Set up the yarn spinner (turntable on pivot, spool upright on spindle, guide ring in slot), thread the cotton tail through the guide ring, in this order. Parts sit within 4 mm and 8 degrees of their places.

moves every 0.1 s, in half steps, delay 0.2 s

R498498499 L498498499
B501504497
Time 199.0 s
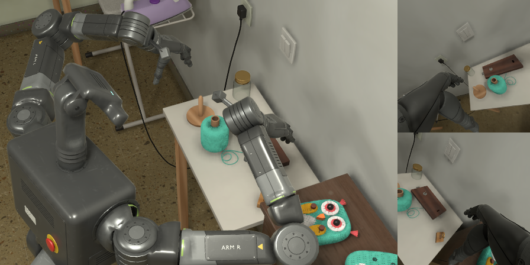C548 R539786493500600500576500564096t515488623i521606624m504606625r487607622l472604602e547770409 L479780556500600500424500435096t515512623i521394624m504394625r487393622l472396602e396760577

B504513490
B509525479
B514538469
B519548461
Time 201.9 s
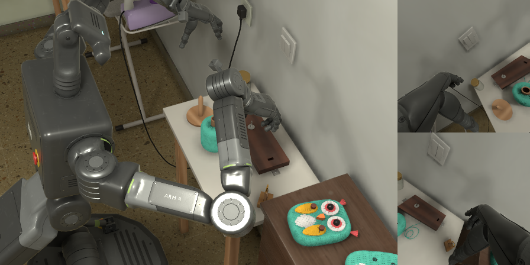C548 R536786511500600500593500536073t515488623i516605624m505547590r489545594l477550598e516770430 L500780591500600500407500463096t515512623i521394624m504394625r487393622l472396602e427760637

Rr501500496l500500493
Rm500500499l501500498
Rr500500499l501500498
Rl501500498
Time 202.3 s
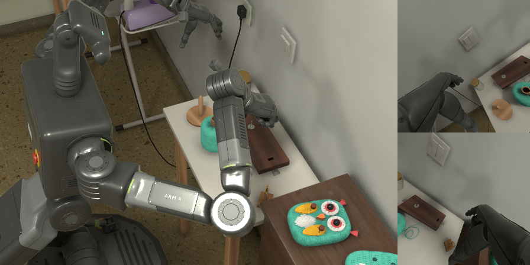C548 R536786511500600500593500536072t515488623i515605624m506544574r490540566l479538561e516770430 L500780591500600500407500463096t515512623i521394624m504394625r487393622l472396602e427760637

R498498500l500500499 Li501500500r500513502l500503502
Rl500501499 Li502500500m501500500r500546492l502524507
Li502500500m502500500r502561468l506556494
Lr503549450l507561465
Lr502521455l505538454
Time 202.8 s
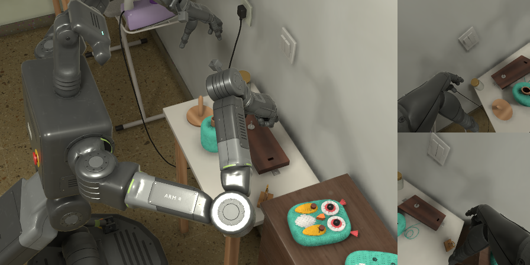C548 R536786511500600500593500536072t515488623i515605624m506544574r490540566l479539560e516770430 L500780591500600500407500463096t515512623i523395624m505394625r487439613l474424609e427760637

Lr501504475l502510464
Ll500499488
Ll501500497
Lr500500499l500500498
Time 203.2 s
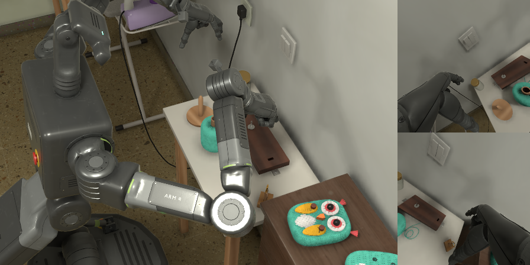C548 R536786511500600500593500536072t515488623i515605624m506544574r490540566l479539559e516770430 L500780591500600500407500463096t515512623i523394624m506394625r490460567l479462562e427760637

hold
hold
Ll500499499
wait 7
R498498500
R493502504503500503500
R487506509506502508500e500498500
R480510514509502513500e499494498
R475512518512504517500e499492498
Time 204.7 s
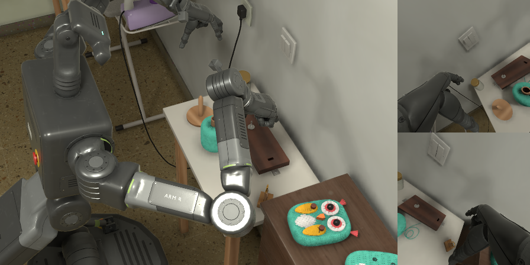C548 R535787512498600501593501536072t515488623i515605624m506544574r490540566l479539559e516771430 L500780591500600500407500463096t515512623i523394624m506394625r490460566l478461560e427760637

R467518525515506524500e499494498
R460520529517508529500e499494496
R451522531520512536500e499492498
R445522531522516543500e498492493
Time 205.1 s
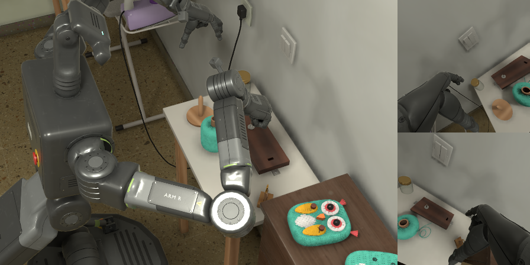C548 R529790516485598510593511534072t515488623i515605624m506544574r490540566l479539559e516769429 L500780591500600500407500463096t515512623i523394624m506394625r490460566l478461560e427760637

R438520534522520551500e497490495
R434516535523526557500e496488491
R430510534521532563500e496488491
R430506534519538571500e496488493
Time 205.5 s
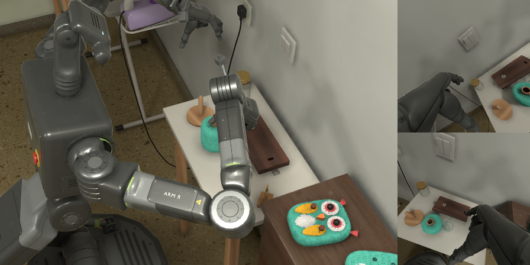C548 R517794524458586527590536526072t515488623i515605624m506544574r490540566l479539559e515767428 L500780591500600500407500463096t515512623i523394624m506394625r490460566l478461560e427760637

R432498534517546581500e495488488
R440490534513554588500e494488490
R449484532508560593500e494488490
R463480532502566599500e493486486
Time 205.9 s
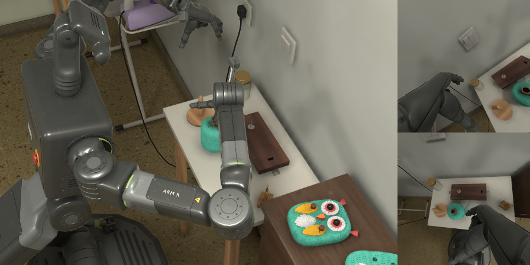C548 R502794532433552553566574510072t515488623i515605624m506544574r490540566l479539559e514764426 L500780591500600500407500463096t515512623i523394624m506394625r490460566l478461560e427760637

R480478532496572606500e493486486
R499476531490580613500e492486483
R517474529490580615500e491486485
R536456528500574605500e490492481
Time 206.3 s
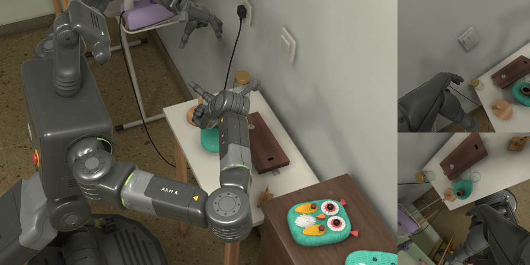C548 R496789540447507584501600492072t515488623i515605624m506544574r490540566l479539559e513761423 L499780591500600500407500463096t515512623i523394624m506394625r490460566l478461560e427760637

R558436525514566592500e490498481
R576426519520564583500e490500481
R593436509519566581500e490498483
R604452495516568582500e489502479
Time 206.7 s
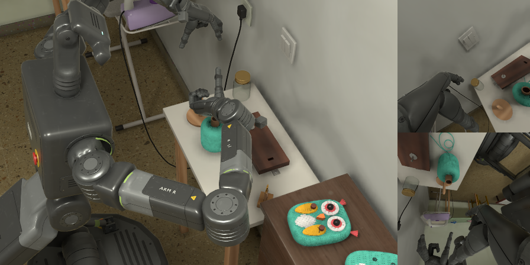C548 R507778547499484599435575512072t515488623i515605624m506544574r490540566l479539559e511760420 L499780591500600500407500463096t515512623i523394624m506394625r490460566l478461560e427760637

R612468483514568584500e488498481
R615490469512568585500
R610508457508566584500
R604528446506566584500
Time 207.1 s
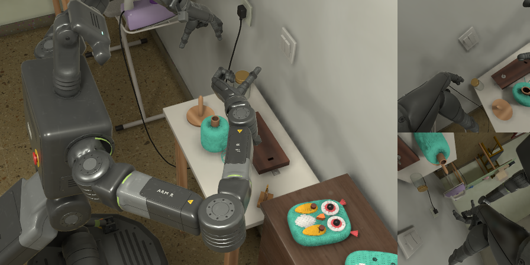C548 R531770545553490584420527553072t515488623i515605624m506544574r490540566l479539559e508759416 L500780591500600500407500463096t515512623i523394624m506394625r490460566l478461560e427760637

R592542439504564581500e488500481
R577556433502562581500e490504483
R559566428498560580500e490502483
R539568427497556578500e490502483
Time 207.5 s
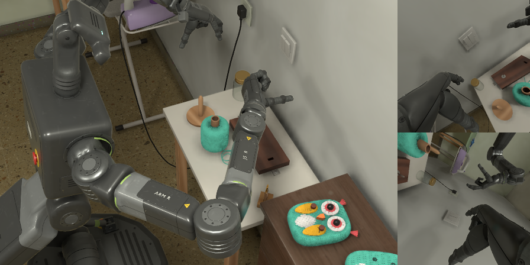C548 R553778533580528553449484585072t515488623i515605624m506544574r490540566l479539559e506759412 L500780591500600500407500463096t515512623i523394624m506394625r490460566l478461560e427760637

R520572427496552575500e491500487
R507568430495548569500
R496552435492540556500
R488538441488530547500e491500487
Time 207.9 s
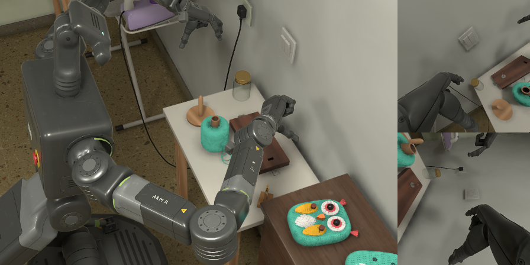C548 R560795517568570523497472596072t515488623i515605624m506544574r490540566l479539559e504759409 L500780591500600500407500463096t515512623i523394624m506394625r490460566l478461560e427760637

R481524452488520538500e493508488
R476520457489514536500
R472516462489512534500
R469510467492508531500
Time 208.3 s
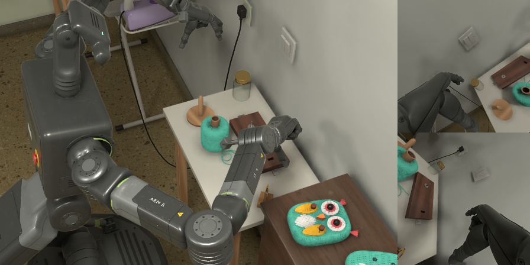C548 R557803505544589506524482595072t515488623i515605624m506544574r490540566l479539559e502760406 L499780591500600500407500463096t515512623i523394624m506394625r490460566l478461560e427760637

R468510473493506527500
R470506478494504525500
R473502483495502521500
R479502486496502517500
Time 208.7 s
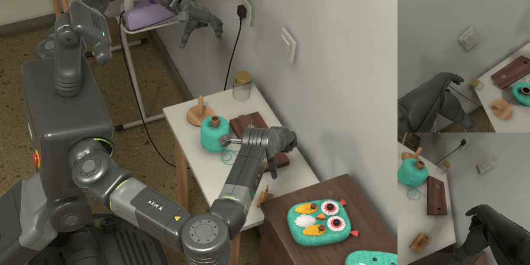C548 R550807498525597499532493594072t515488623i515605624m506544574r490540566l479539559e500760404 L499780591500600500407500463096t515512623i523394624m506394625r490460566l478461560e427760637

R482500489497500512500
R487498493498500508500
hold
hold
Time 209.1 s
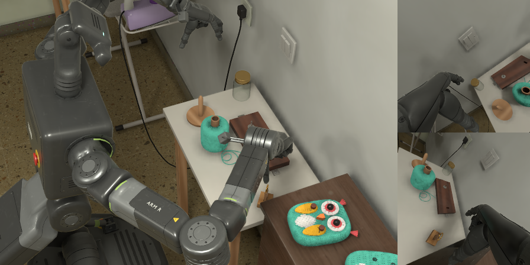C548 R546807495514599496533499594072t515488623i515605624m506544574r490540566l479539559e500760404 L500780591500600500407500463096t515512623i523394624m506394625r490460566l478461560e427760637

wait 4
R496496501
hold
hold
hold
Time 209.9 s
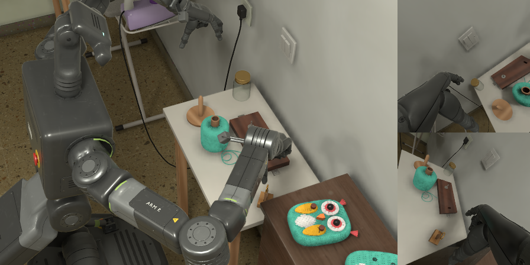C548 R545807495513599496534500594072t515488623i515605624m506544574r490540566l479539559e500760404 L500780591500600500407500463096t515512623i523394624m506394625r490460566l478461560e427760637

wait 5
L499540489500508500500t500496501i501507501m500504500
L499584479500516500500t500490501i501513501m500510500
L499612473500520500500t500489501i500514501m500512500e485548509
Re500506500 L499608473500520500500t500487500i500512500m500512500
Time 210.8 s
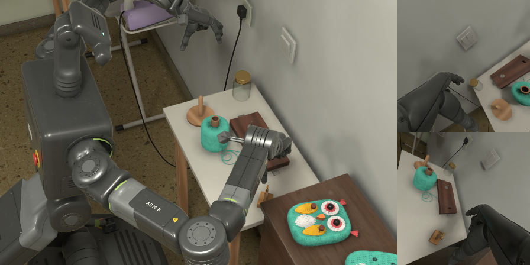C548 R545807495513599496534500594072t515488623i515605624m506544574r490540566l479539559e500760404 L500788589500600500405500468093t515508624i524402625m506398625r490460566l478461560e426765637

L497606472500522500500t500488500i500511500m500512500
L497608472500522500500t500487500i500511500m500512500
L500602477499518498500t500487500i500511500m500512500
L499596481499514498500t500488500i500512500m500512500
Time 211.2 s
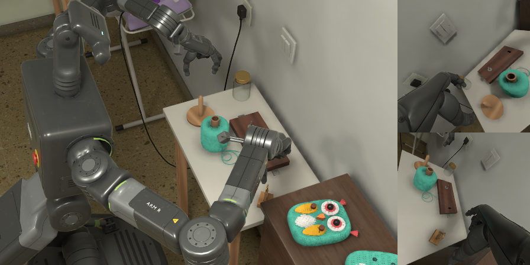C548 R545807495513599496534500594072t515488623i515605624m506544574r490540566l479539559e500760404 L500810583499600500402500482062t515492624i524417626m506414625r490460566l478461560e424774638

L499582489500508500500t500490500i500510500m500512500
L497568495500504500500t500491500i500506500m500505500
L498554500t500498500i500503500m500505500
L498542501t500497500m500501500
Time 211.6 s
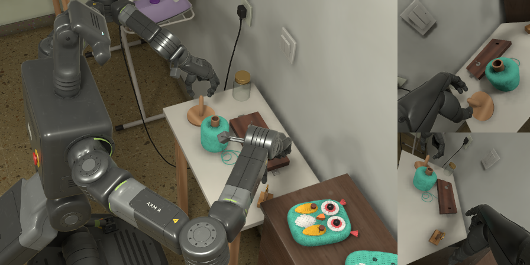C548 R545807495513599496534500594072t515488623i515605624m506544574r490540566l479539559e500760404 L500827580500600500401500489035t515479624i524430626m506427625r490460566l478461560e423783638

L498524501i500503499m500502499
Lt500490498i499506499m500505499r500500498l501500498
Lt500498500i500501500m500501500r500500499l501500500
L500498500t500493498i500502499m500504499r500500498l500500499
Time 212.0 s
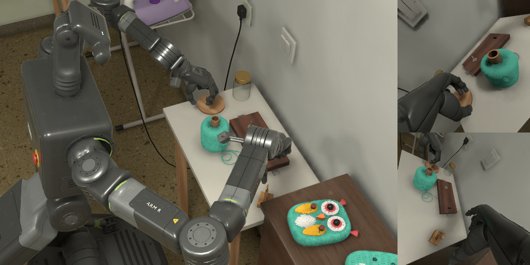C548 R545807495513599496534500594072t515488623i515605624m506544574r490540566l479539559e500760404 L500834581500600500401500489028t515475624i524433625m506430625r490460566l479461559e422786638

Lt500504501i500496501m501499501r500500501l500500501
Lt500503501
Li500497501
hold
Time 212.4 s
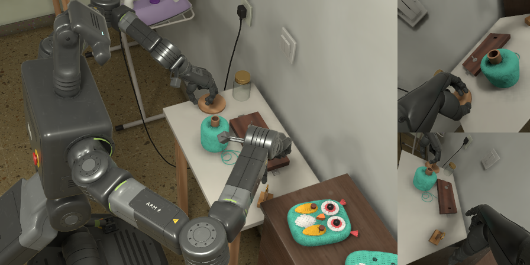C548 R545807495513599496534500594072t515488623i515605624m506544574r490540566l479539559e500760404 L500834581500600500401500489027t515474624i523432626m507432625r490460566l479461559e422786638

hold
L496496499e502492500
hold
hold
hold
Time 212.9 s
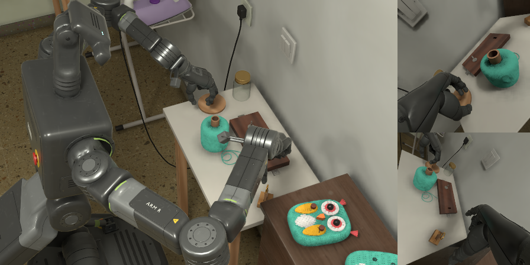C548 R545807495513599496534500594072t515488623i515605624m506544574r490540566l479539559e500760404 L500833581500600500401500489029t515475625i523431626m507431626r490460566l479461559e422785638

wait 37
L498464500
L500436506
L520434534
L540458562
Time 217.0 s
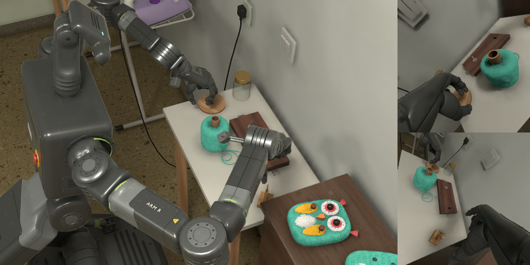C548 R545807495513599496534500594072t515488623i515605624m506544574r490540566l479539559e500760404 L500829581500600500401500489029t515475625i523431626m507431626r490460566l479461559e423783638

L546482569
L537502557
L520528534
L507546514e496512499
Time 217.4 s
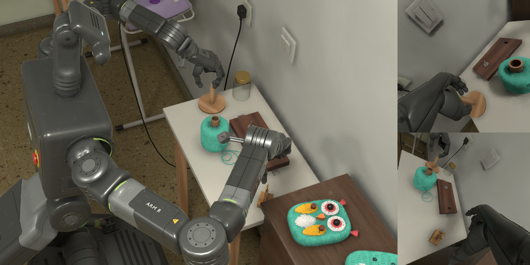C548 R545807495513599496534500594072t515488623i515605624m506544574r490540566l479539559e500760404 L507823592500600500401500489029t515475625i523431626m507431626r490460566l479461559e421780639

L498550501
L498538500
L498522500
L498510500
